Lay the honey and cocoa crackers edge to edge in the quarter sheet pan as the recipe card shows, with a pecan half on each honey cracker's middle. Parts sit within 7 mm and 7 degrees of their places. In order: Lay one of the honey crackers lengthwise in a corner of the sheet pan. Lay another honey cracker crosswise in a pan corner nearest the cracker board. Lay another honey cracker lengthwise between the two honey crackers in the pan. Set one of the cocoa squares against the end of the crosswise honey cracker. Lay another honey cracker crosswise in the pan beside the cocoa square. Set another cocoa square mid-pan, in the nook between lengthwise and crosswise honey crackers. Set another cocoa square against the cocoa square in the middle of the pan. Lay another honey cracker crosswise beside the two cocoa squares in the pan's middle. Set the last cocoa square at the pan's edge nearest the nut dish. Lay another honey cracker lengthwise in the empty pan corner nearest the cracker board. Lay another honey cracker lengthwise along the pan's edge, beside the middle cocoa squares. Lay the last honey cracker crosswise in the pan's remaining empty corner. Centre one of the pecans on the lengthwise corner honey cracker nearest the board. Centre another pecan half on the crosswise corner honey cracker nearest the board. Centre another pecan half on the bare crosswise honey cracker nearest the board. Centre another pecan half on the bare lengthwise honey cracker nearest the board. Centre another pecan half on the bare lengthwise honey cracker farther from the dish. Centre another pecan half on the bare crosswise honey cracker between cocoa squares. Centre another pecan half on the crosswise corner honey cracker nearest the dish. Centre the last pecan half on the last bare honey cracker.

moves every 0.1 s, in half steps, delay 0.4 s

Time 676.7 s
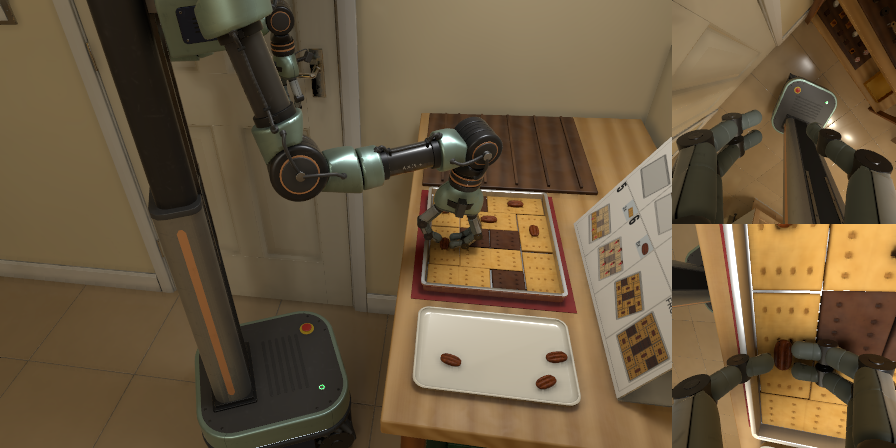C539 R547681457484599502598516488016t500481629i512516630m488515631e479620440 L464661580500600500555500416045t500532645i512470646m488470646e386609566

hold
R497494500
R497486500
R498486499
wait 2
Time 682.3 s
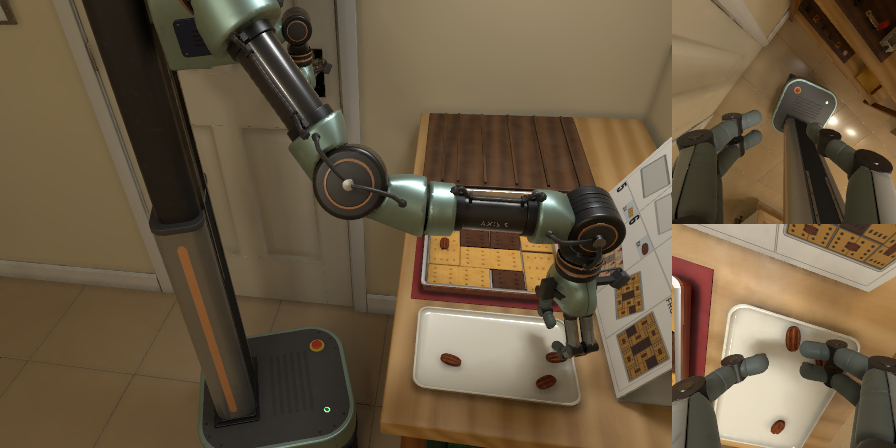C539 R579674388500600500516500401028t500477629i512522631m488522631e502603402 L475661562500600500547500412045t500532645i512470646m488470646e396609554

hold
R499498502500502500500
hold
hold
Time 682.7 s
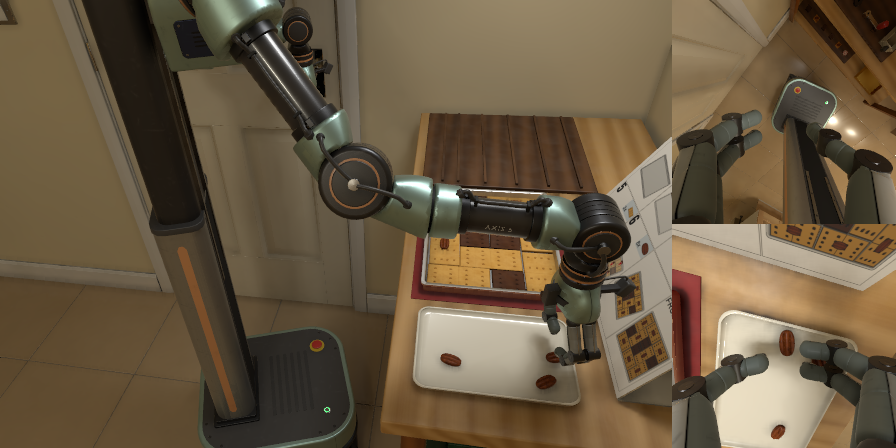C539 R580676387500600500511500401028t500477629i512522631m488522631e503603402 L476661561500600500547500412045t500532645i512470646m488470646e396609554

R497504500
R497512500
R497522498
R498530496
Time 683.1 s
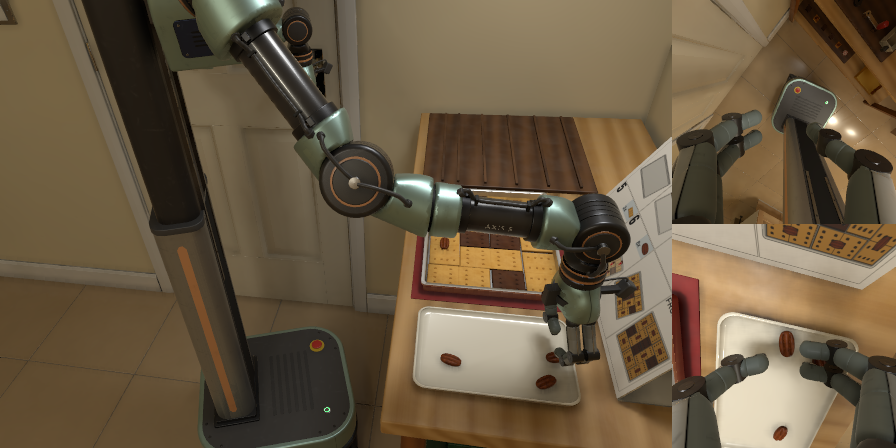C539 R580676387500600500509500400028t500477629i512522631m488522631e504603403 L475661561500600500547500412045t500532645i512470646m488470646e396609554

R498528496
R500518497
R498506499
hold
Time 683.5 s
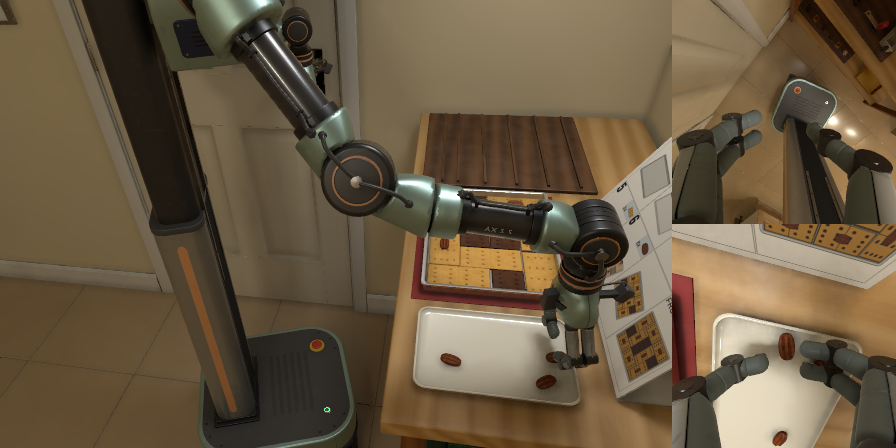C539 R580679386500600500509500400028t500477629i512522631m488522631e504602404 L475661561500600500547500412045t500532645i512470646m488470646e396609554

hold
Rt500506500i500497501m500495499
Ri500496501
Rt500505500m500495500
